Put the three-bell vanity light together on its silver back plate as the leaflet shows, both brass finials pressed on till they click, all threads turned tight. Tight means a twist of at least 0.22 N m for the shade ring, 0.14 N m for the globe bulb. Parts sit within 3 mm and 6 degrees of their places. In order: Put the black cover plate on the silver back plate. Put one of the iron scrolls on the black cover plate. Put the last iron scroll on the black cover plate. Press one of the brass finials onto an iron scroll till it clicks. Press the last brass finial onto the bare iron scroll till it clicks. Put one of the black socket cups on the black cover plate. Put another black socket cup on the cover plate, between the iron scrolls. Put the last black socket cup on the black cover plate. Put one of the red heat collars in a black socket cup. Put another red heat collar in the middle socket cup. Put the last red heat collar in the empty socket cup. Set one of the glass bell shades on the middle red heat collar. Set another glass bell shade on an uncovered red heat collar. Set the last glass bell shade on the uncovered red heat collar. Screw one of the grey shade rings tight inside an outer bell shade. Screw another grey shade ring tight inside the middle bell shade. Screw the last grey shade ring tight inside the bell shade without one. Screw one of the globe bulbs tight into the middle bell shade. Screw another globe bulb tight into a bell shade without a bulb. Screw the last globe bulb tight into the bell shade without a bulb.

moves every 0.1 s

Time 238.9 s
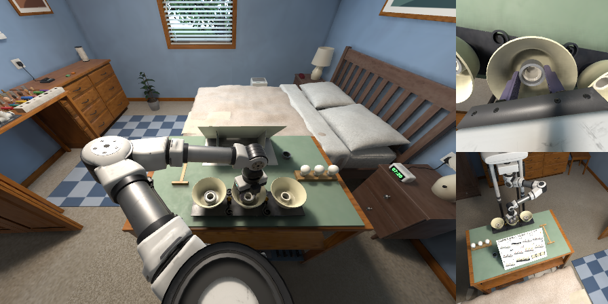C545 R520643324500600500592500539048e435565303 E500545

R500500500500529500490
R500500500500549500500
R500500500500559500500
R500500500500560500500
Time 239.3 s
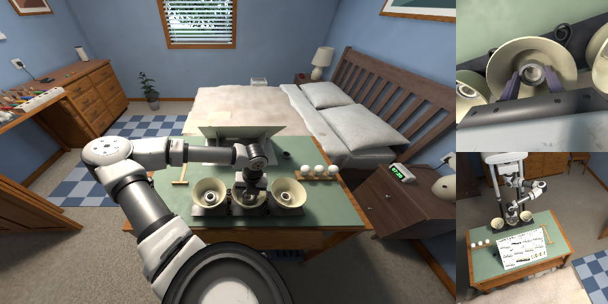C545 R520643324500600500599500483048e435565303 E500545

R500500500500560500500
R499501500500560500500
R499501500500561500500
R499501500500561500500
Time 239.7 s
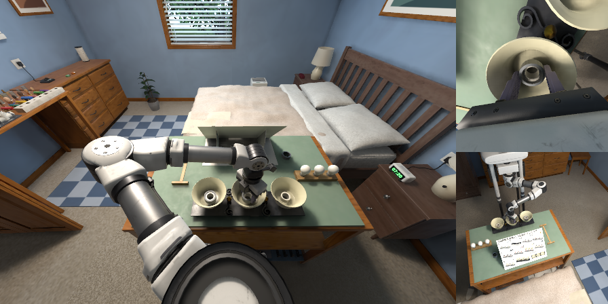C545 R520643324500600500552500415048e435565303 E500545

R499501500500561500500
R499501500500560500500e498503499
R499501500500560500500
R499501501500561500500
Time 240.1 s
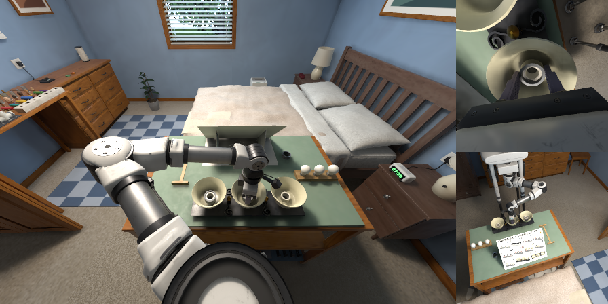C545 R520643324500600500471500404048e435566303 E500545

R499501501500561500500
R499501501500560500500
R499501501500560500500
R499501501500561500500
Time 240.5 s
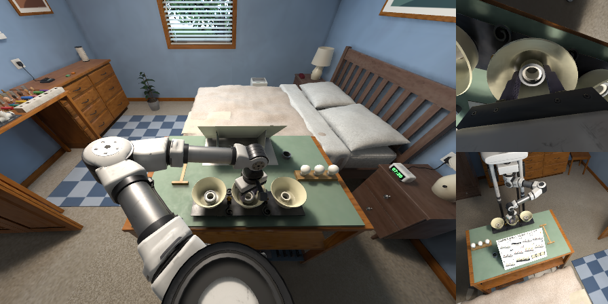C545 R520643323500600499409500459048e435566303 E500545

R499501502501561500500
R499501502500561499500
R500501502500560499500
R500501502500560500500
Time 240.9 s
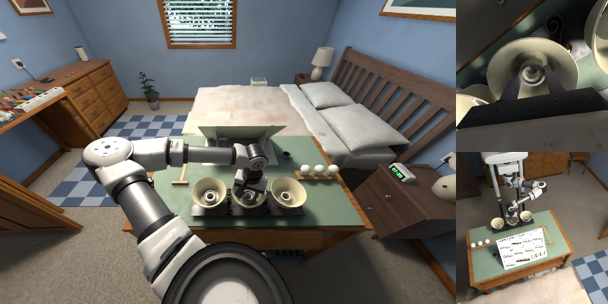C545 R520643324500600499409500542048e435566303 E500545

R500501501501560499500
R500501501500554499500e498505499
R500501501500533500500
R500501501500512500500
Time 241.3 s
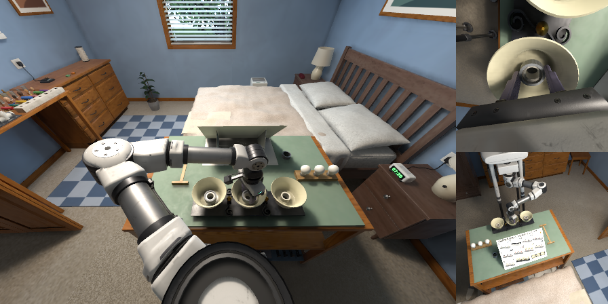C545 R520643324500600500458500591048e435567303 E500545

hold
hold
R501501501500499500510
hold
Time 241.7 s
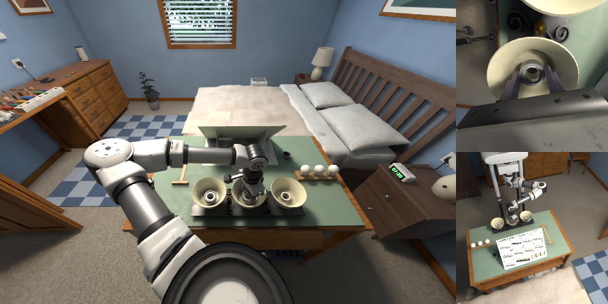C545 R520643324500600500459500591048e435567303 E500545

hold
hold
R500500500500493500500
R500499500500472500500
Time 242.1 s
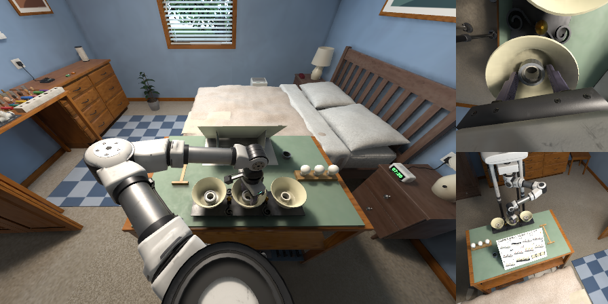C545 R520644324500600500452500588058e435567303 E500545

R500500500500452500500
R500500500500442500500
R500500499500440500500
R500500500500440500500e500502500
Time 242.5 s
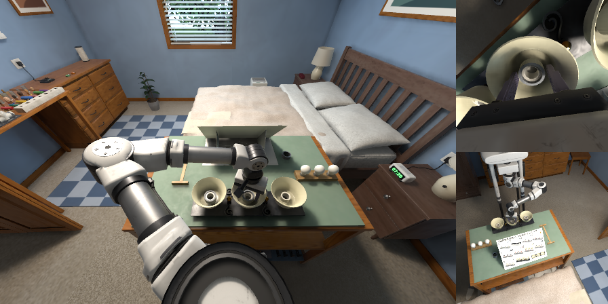C545 R520644324500600500404500527058e435566303 E500545

R500500500500440500500
R500500500500440500500
R500500500500439500500
R500500500500439500500
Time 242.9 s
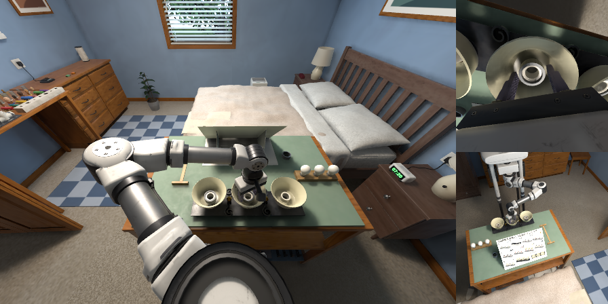C545 R520644324500600500416500445058e435566303 E500545

R500500500500440500500
R500500500500440500500e500502500
R500500500500440500500
R500500500500440500500
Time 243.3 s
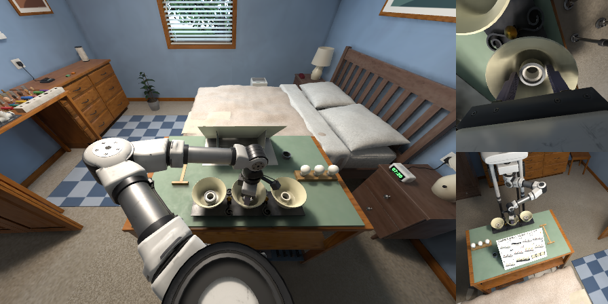C545 R520644324500600500485500401058e435566303 E500545

R500500500500440500500
R500500500500440500500
R500500500500440500500e500501500
R500500500500440500500
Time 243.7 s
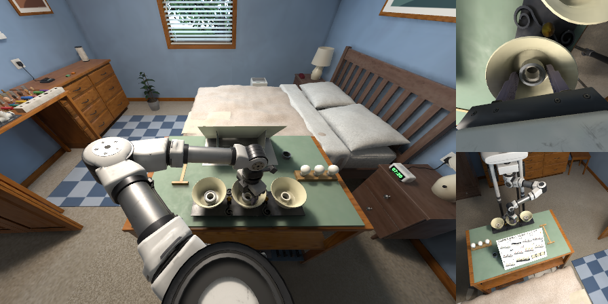C545 R520644324500600500564500423058e435566303 E500545

R500500500500440500500
R500500500500440500500
R500500500500440500500
R500500500500440501500e500502501
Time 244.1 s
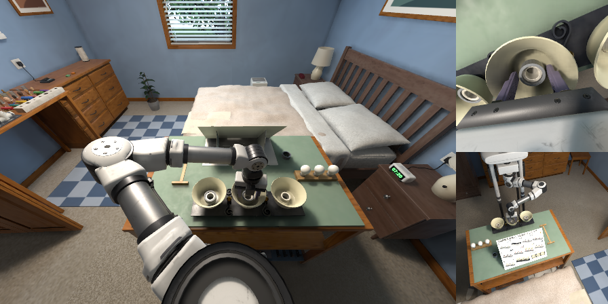C545 R520644324500600500600500497058e435565303 E500545

R500500500500447501500
R500500500500468500500
R500500500500488500500
hold
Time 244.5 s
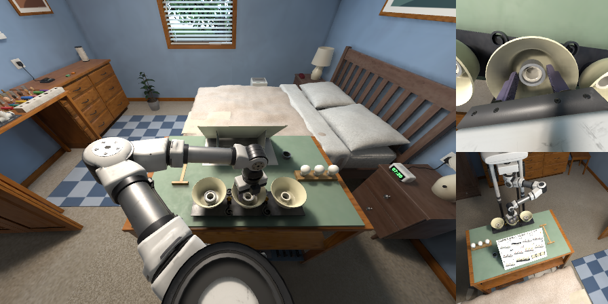C545 R520644324500600500593500536058e435566303 E500545

hold
R500500500500500500460
R500500500500500500460
R500500500500500500460
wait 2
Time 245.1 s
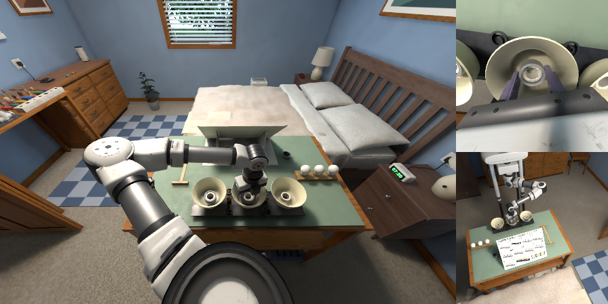C545 R520644324500600500593500536049e435566303 E500545

R500500500500500500490
R500500500500507500490
R500500500500528500490
R500500500500549500500
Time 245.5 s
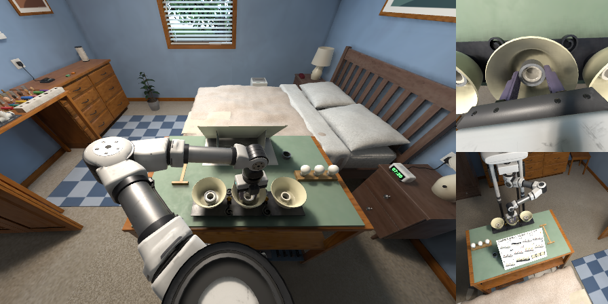C545 R520644324500600500599500512048e435566303 E500545

R500500500500559500500
R500500500500560500500
R500500500500560500500
R499500500500560500500
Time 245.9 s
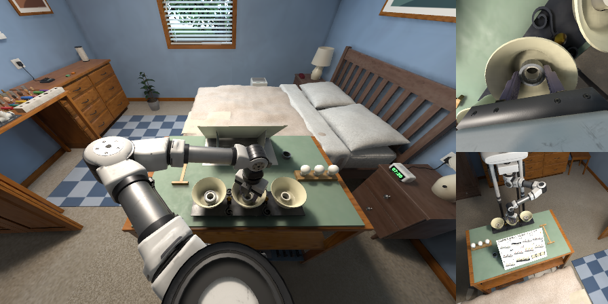C545 R520644324500600500575500434048e435566303 E500545

R499500500500560500500
R499500500500560500500
R499500500500560500500
R499500500500560500500
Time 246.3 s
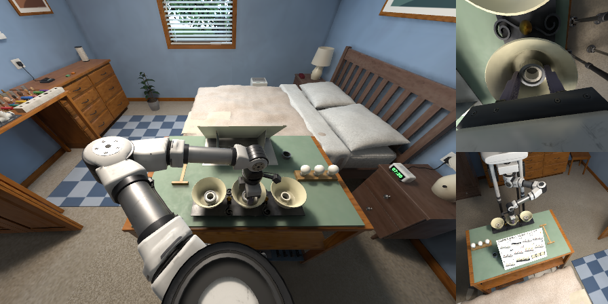C545 R520644324500600500511500401048e435565303 E500545

R499500501500560500500e498505499
R499500501500560500500
R499500501500560500500
R499500501500560500500
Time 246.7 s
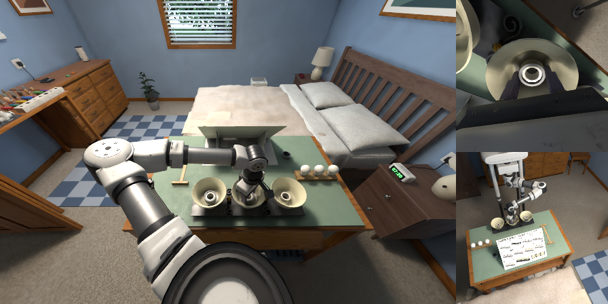C545 R520644324500600500425500434048e435567303 E500545

R499500501500561500500
R499500501500561500500
R499500501500560500500
R500500501500560500500
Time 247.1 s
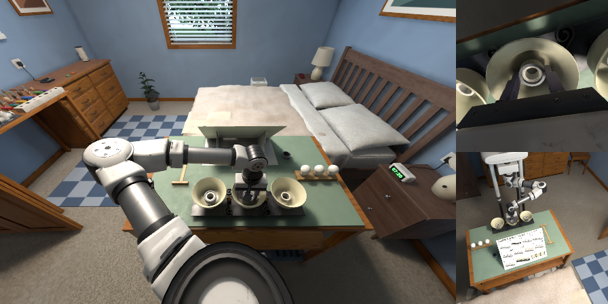C545 R520644323500600500401500512048e435566303 E500545

R500500501500560500500
R500500501500560500500
R500500501500560500500
R500500501500553500500
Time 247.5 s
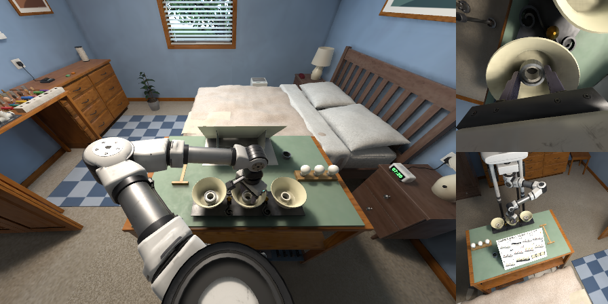C545 R520644324500600500443500582048e435566303 E500545

R500500501500532500500
R500500501500512500500
hold
hold
R500500501500499500510
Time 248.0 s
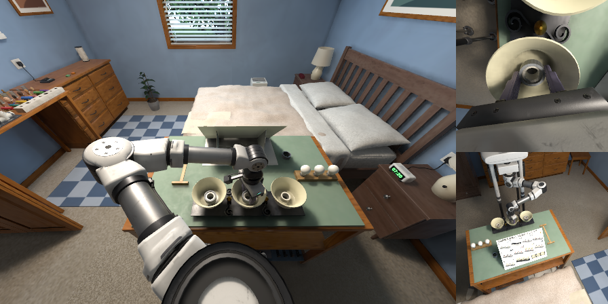C545 R520644324500600500459500591048e435566303 E500545

hold
hold
hold
R501500500500500500500
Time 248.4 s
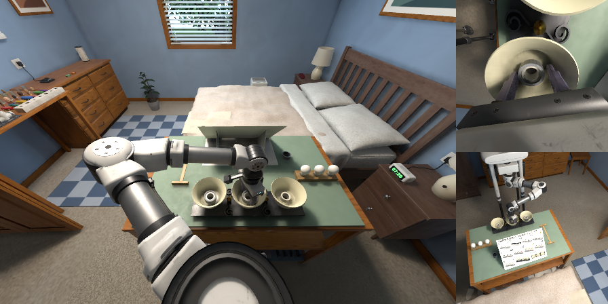C545 R520644324500600500459500591058e435566303 E500545

hold
R500500500500493500500
R500500500500472500500e497505499
R500500500500452500500
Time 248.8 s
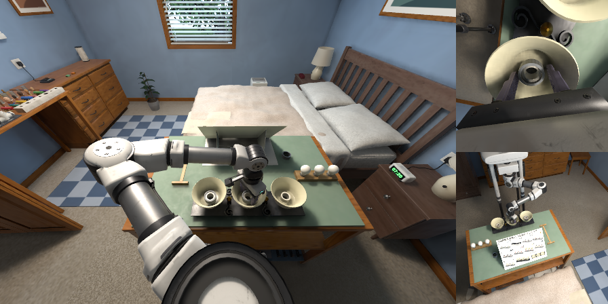C545 R520644324500600500446500584058e435567303 E500545

R500500500500443500500
R500500500500441500500
R500500500500441500500
R500500500500441500500
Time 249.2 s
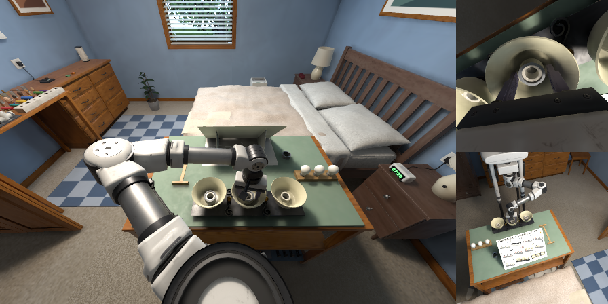C545 R520644324500600500400500508058e435567303 E500545

R500500500500441500500
R500500500500441500500
R500500500500441500500e500502500
R500500500500440500500
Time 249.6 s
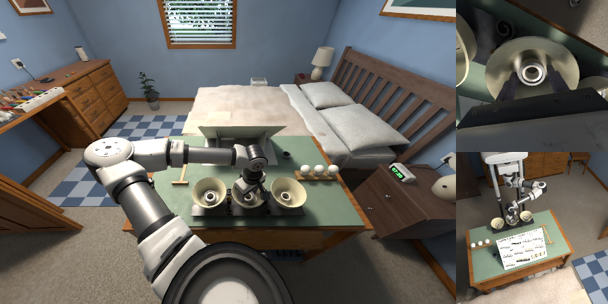C545 R520644324500600500427500431058e435566303 E500545

R500500500500440500500
R500500500500441500500
R500500500500441500500
R500500500500441500500e500501500
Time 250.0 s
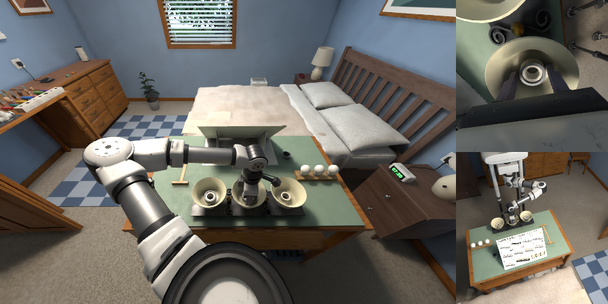C545 R520644324500600500502500400058e435566303 E500545

R500500500500441500500
R500500500500441500500
R500500500500441500500
R500500500500441500500e500502500
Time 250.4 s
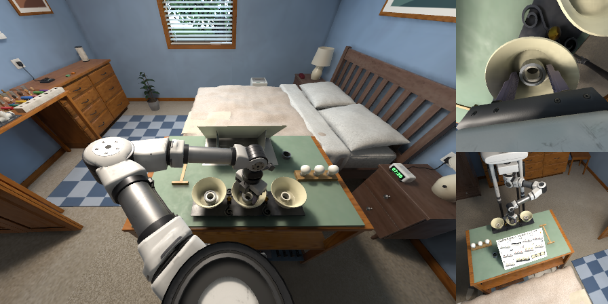C545 R520644324500600500575500434058e435566303 E500545

R500500500500441500500
R500500500500441500500
R500500499500441500500
R500500499500447500500e500502500
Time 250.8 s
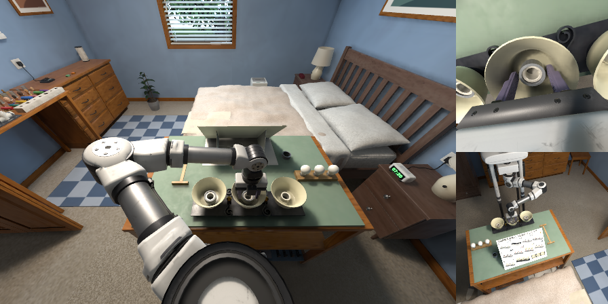C545 R520644324500600500599500511058e435566303 E500545

R500500500500468500500
hold
hold
R500500500500500501460
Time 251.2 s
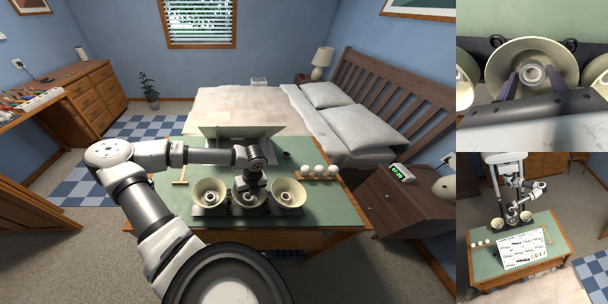C545 R520644324500600500596500529058e435567303 E500545

R500500500500500501460
R500500500500500500460
R500500500500500500460
R500500500500501500490
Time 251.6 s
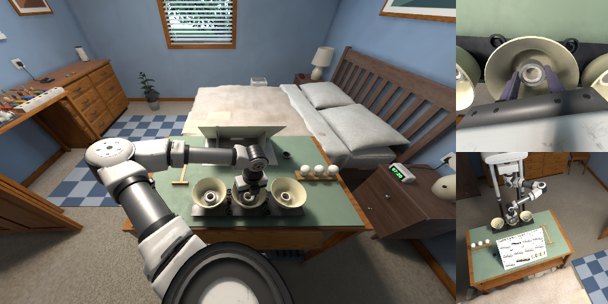C545 R520644324499600500596501529049e435567303 E500545

R500500500500516499490
R500500500500538500490
R500500500500553500500
R500500500500558499500
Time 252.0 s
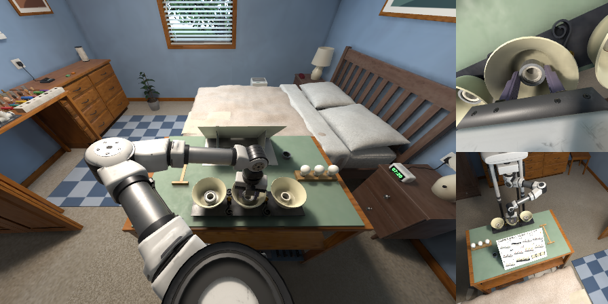C545 R520644324500600500597500475049e435567303 E500545

R500500500500558500500
R500500500500558500500
R499501500500558499500
R499501500500558500500
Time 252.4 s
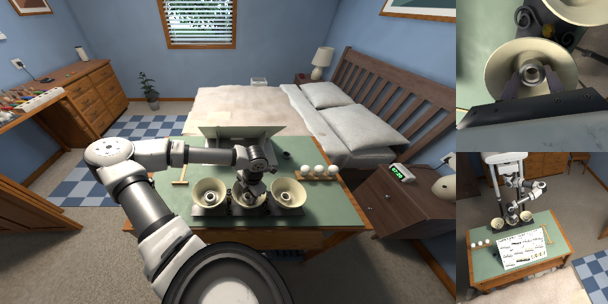C545 R520644324500600501548500412049e435566303 E500545

R499501500500558500500e499504499
R499501500500558500500
R499501500500558500500
R499501501500558500500
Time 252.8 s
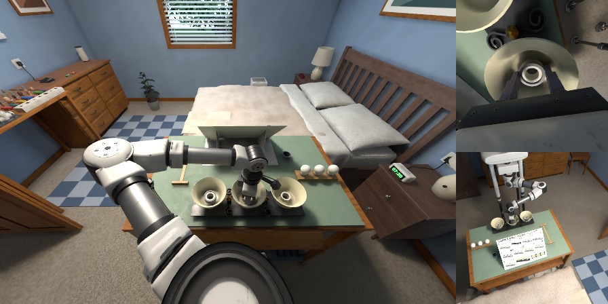C545 R520644324501600500469500405049e435567303 E500545

R499501501500558501500
R499501501500558501500
R499501501500558500500
R499501501500558500500
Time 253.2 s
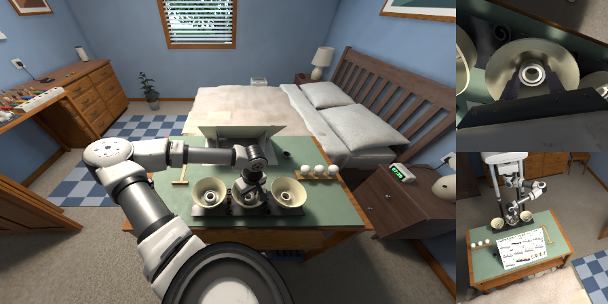C545 R520644324501600500410500457049e435566303 E500545

R499501501500558500500
R500501501500557500500
R500501501500550500500
R500501501501539500500
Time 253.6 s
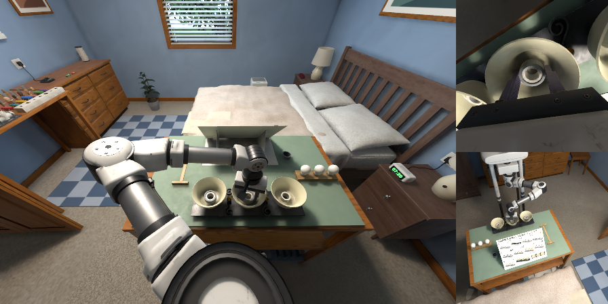C545 R520644324500600499404500529049e435566303 E500545

R500501501501529500500
R500501501500522500500
R500501501500517500500
R500501501500514500500
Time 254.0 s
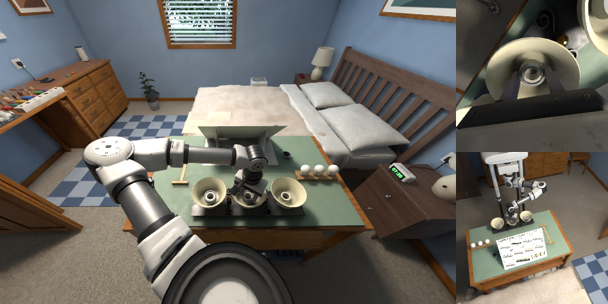C545 R520644324500600500417500555049e435566303 E500545

R500500501500510500500
hold
hold
R500500501501501500510
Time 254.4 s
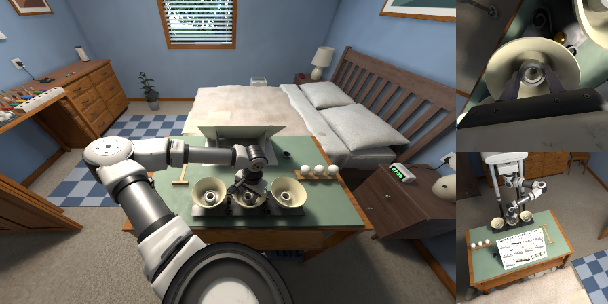C545 R520644324500600499420500560049e435566303 E500545

R500500501501501500509
hold
hold
hold
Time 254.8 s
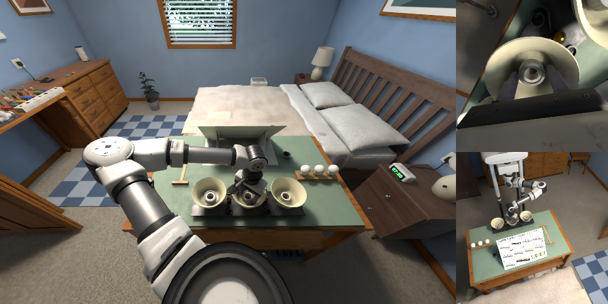C545 R520644324500600500420500561058e435566303 E500545

R500500500500500500500
hold
R501487501500497500500e500497499
R504468503501493499500
R514457514502485499500
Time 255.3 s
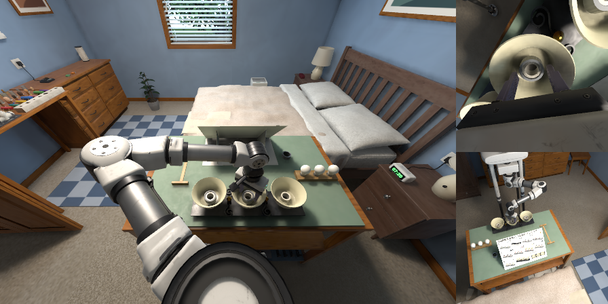C545 R521639324501600501418500557058e435564302 E500545

R528458526503475499500
R541467538504467498500
R546477544505462498500
R548485546506459499500
